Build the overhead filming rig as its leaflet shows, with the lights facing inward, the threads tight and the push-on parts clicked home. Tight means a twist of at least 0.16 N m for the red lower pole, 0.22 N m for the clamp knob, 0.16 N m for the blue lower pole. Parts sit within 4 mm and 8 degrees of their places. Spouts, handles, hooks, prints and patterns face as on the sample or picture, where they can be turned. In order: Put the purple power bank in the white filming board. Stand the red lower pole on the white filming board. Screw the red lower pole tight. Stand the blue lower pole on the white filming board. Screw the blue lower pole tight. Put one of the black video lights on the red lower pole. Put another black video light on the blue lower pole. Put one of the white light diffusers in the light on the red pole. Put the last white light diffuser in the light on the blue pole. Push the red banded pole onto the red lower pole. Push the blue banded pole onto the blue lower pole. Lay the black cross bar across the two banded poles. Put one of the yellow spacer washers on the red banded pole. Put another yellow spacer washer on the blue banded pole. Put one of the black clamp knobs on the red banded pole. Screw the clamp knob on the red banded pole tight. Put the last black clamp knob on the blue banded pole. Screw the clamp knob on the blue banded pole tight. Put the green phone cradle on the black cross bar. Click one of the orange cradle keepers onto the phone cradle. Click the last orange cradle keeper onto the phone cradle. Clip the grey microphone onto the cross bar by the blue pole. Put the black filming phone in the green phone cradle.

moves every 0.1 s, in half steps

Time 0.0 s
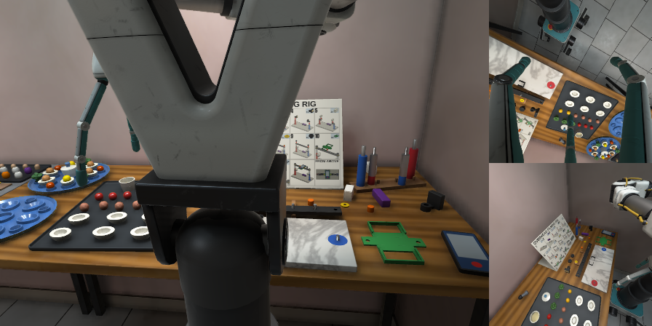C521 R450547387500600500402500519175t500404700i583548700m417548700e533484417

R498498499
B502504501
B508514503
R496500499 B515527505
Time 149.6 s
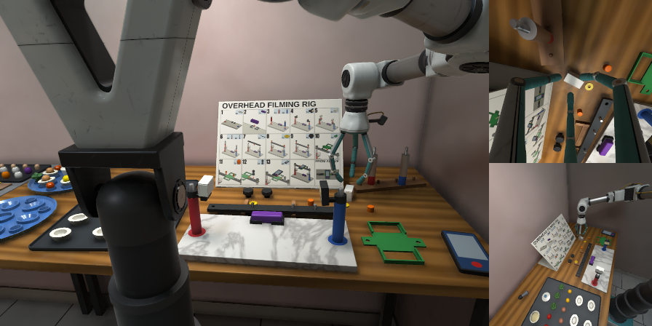C521 R575597472500600500458500409044t500472699i524514700m475514700e594500388

R497508500
R497520500
R497532500
R496538499
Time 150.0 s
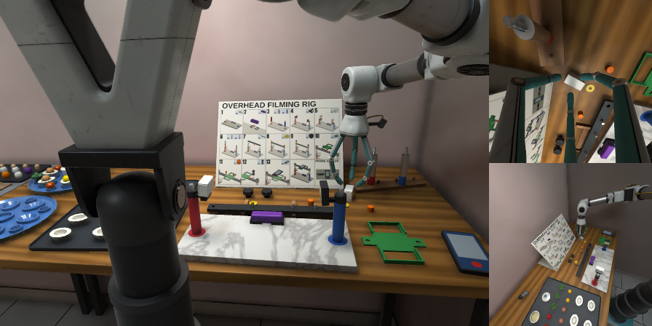C521 R576600472500600500458500409044t500472699i524514700m475514700e594502388

R496532499
R496522499
R498512499
R497508498
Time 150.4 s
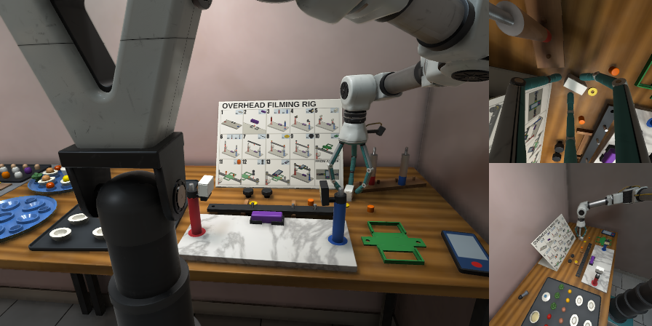C521 R575605472500600500458500409044t500472699i524514700m475514700e592504389

hold
hold
hold
R498496499
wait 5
R500496497
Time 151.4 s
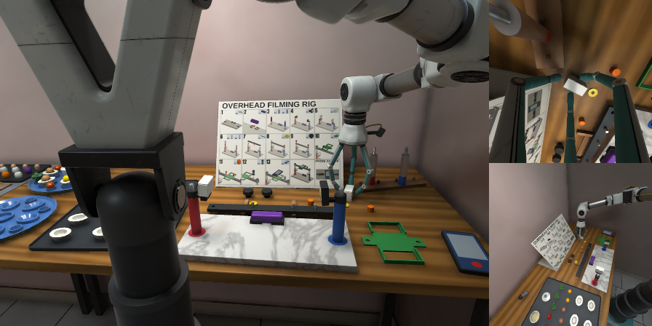C521 R575606472500600500458500409044t500472699i524514700m475514700e592504389

hold
hold
R497496498
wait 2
Rt500505500i495497500m505497500
Rt500511500i490494500m510494500
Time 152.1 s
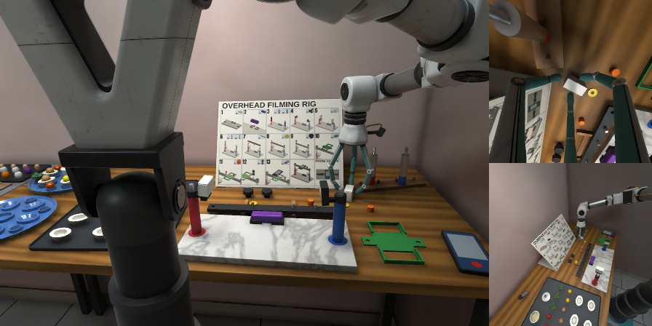C521 R575606472500600500458500409041t500473699i523514700m477514700e592504389

Rt500511500i490494500m510494500
Rt500504499i494497498m506497498
Rt500505498i491495497m509495497
Ri492496497
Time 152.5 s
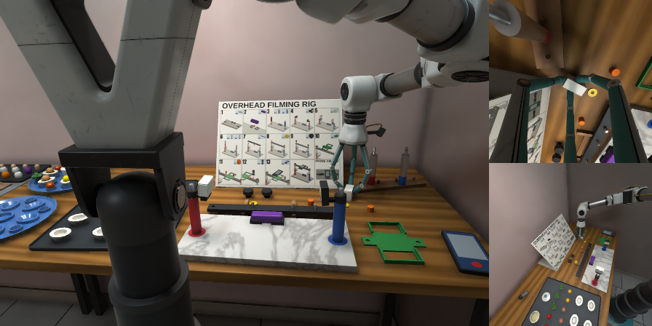C521 R575606472500600500458500409024t500482699i516509699m484509699e592504389

hold
Rm508497498
hold
hold
R498484499m508497497
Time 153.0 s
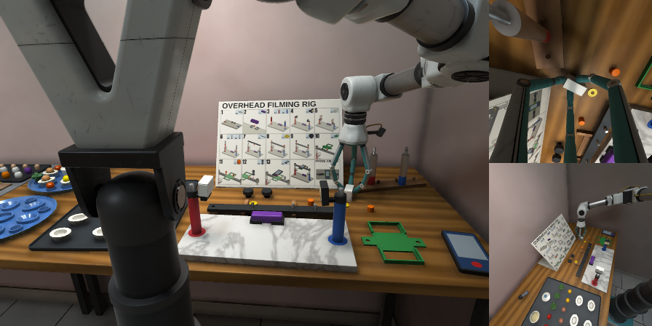C521 R575606472500600500458500409023t500482699i516508699m484509699e592504389

R498466499
R497440498501498498500
R493418492501496498500
R486396482500492497500
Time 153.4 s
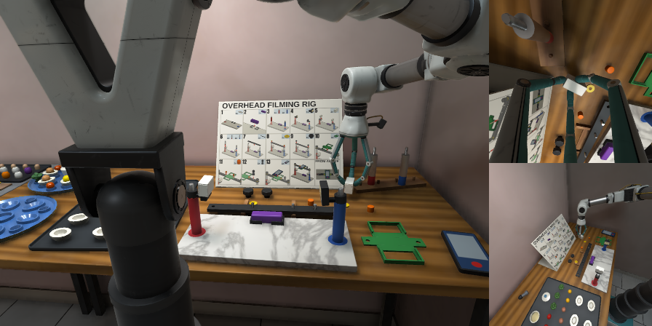C521 R575600472500600500458500409023t500482699i516508699m484509699e594501388

R478386466498490499500
R467388448498488496500
R457398431498488496500
R446412415498488496500
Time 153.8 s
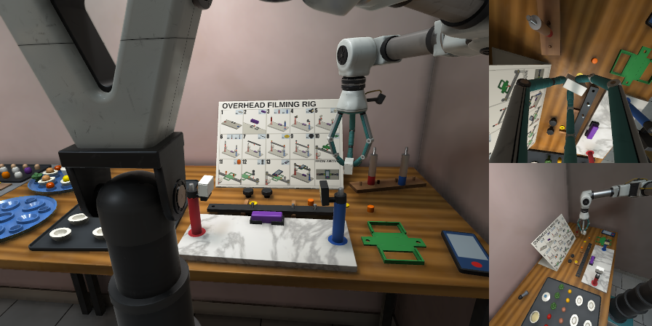C521 R571580465503600500465501406023t500482699i516508699m484509699e599493381

R441426404497488498500
R437438396497488498500
R434446394497488498500
R433454393497490498500
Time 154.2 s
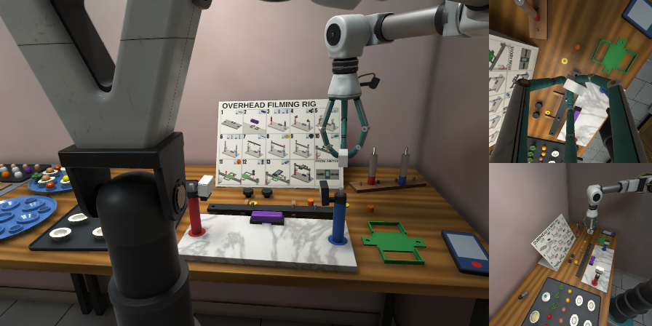C521 R562570450504600500471501404023t500482699i516508699m484509699e602488372

R431458392497490498500
R431460392497490498500
R431460389497490498500
R432462390497490498500
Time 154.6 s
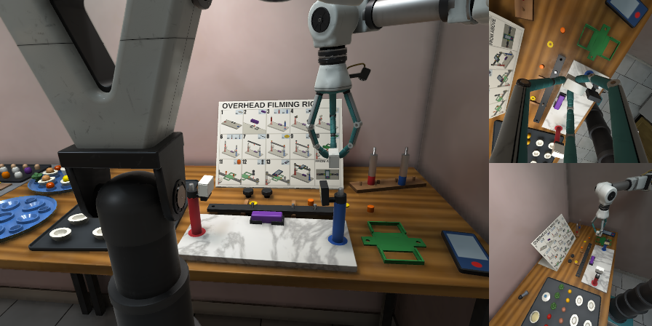C521 R551562432506600500477501403023t500482699i516508699m484509699e604484365

R436466398497490500500
R449474417497492500500
R461484441497494500500
R476492465i492498498
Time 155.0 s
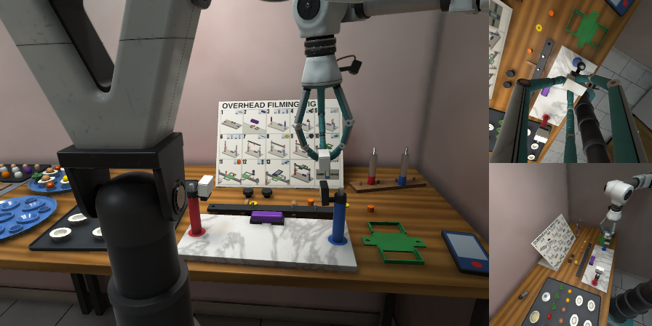C521 R540557415507600499482501402023t500482699i516508699m484509699e605482362

hold
hold
hold
hold
hold
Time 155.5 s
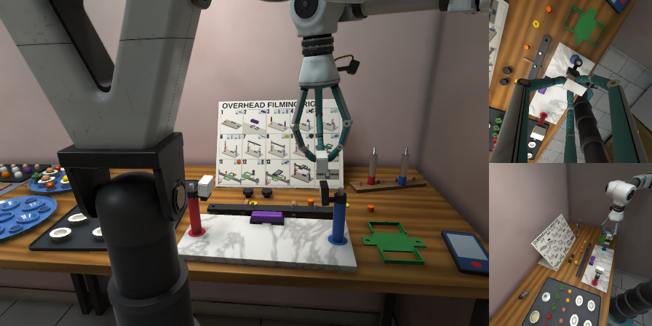C521 R539557413507600498483500401023t500483699i516509699m484509699e605482362

hold
hold
R496500499
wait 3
R502504497504498505500i492496497
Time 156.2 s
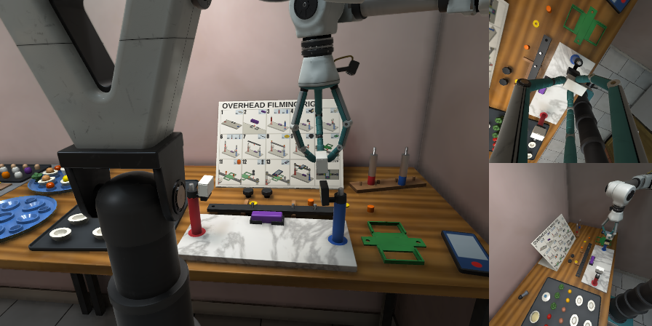C521 R539557413507600498483500401023t500483699i516509699m484509699e605482362

R508512493509496514500
R518524489515494526500
R525532483519492534500
R524532488520494530500
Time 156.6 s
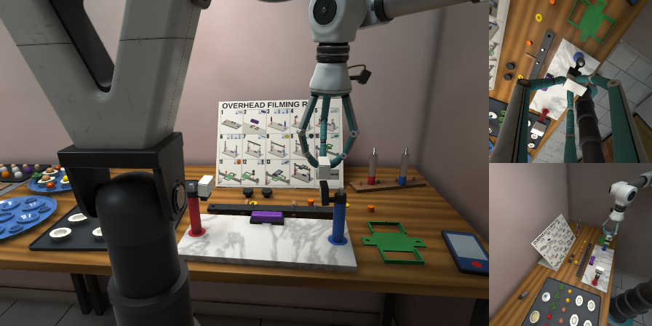C521 R541561412494600505486504401023t500483699i516509699m484509699e605474346

R516526492515496521500
R504518501509498512500
R495510506
R490506507500500497500
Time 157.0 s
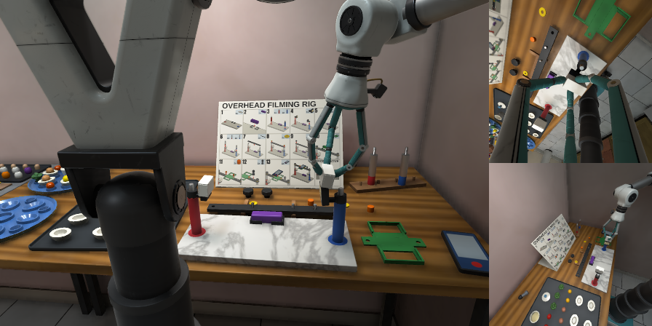C521 R542565412485598511487509401023t500483699i516509699m484509699e604467337

R487502508496500489500
R483504510487500478500
R480506510481500469500
R480506510481502466500e500572617
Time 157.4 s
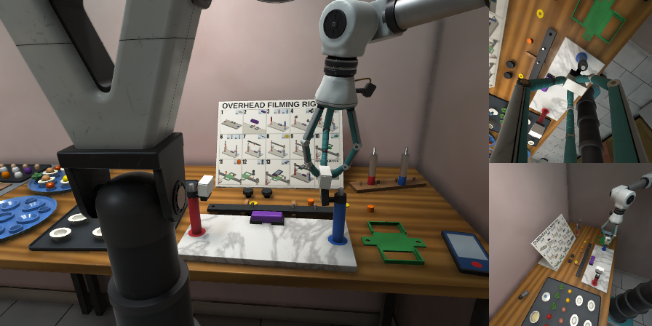C521 R541566413495600505488505401023t500483699i516509699m484509699e605476348

R484502508486502472500e491554596
R490498503491502481500
hold
R497498498
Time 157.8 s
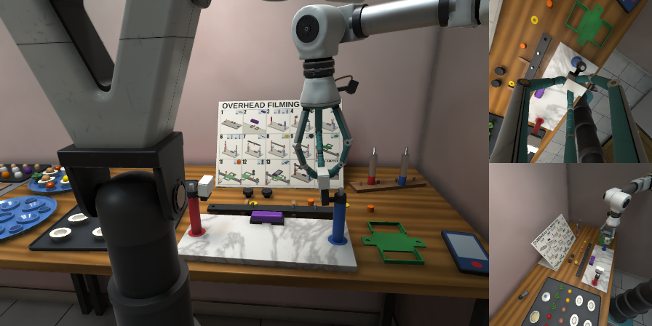C521 R540567414507600498487499401023t500483699i516509699m484509699e604484362

hold
hold
R500512500500502500500t500502499i493498498m506498498
R501524498500506500500t500501500i495499499m505499499
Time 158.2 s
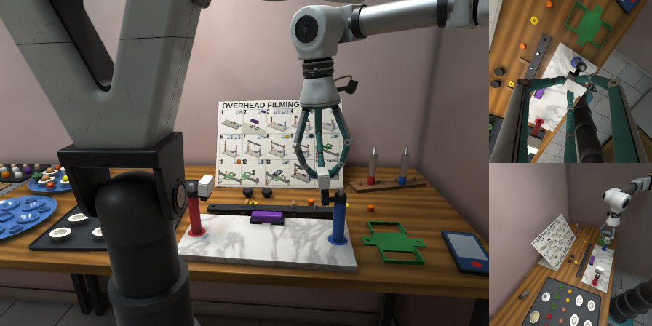C521 R540567414508600498487499401023t500483699i516509699m484509699e604484362

R503532500500508500500t500500501i496499499m504499499
R503530500500508500500
R501522498i497500499m503500499
Rt500500499
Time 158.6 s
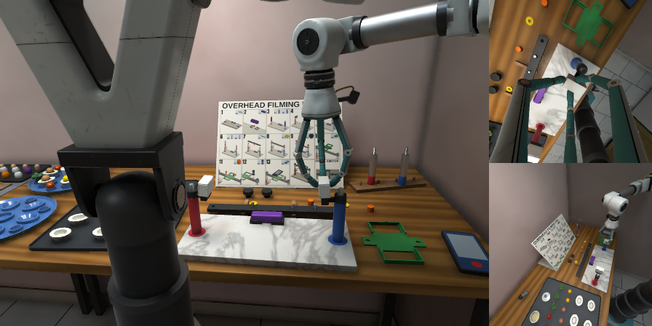C521 R541573414507600498482499402024t500482700i516509699m483509699e604485362

hold
Ri498499499m502499499
hold
Ri498499500
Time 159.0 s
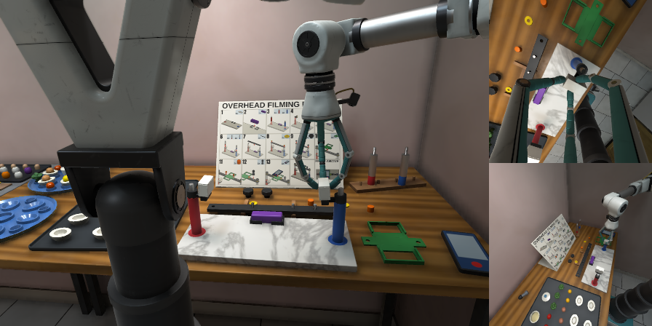C521 R541573414507600498482499402025t500481699i516509699m483509699e604485362

Rt500499500i499500500m502500500
R498496499t500496500i502501500m498502500
R498486499t500493500i506504500m495504500
R498470499t500493501i506504501m494504501
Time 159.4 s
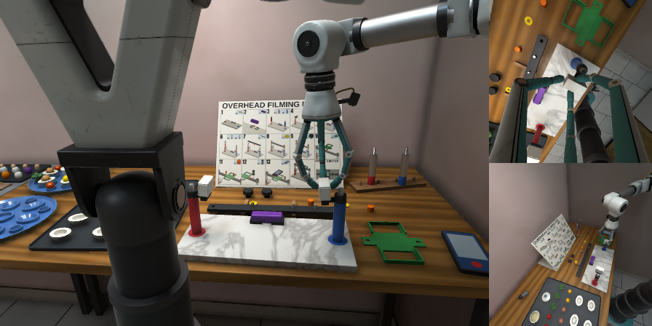C521 R541573414507600498482499402032t500477699i519511699m481511699e604485362

R497458498
R494450498i502501500m498501500
R496458499
R496472499
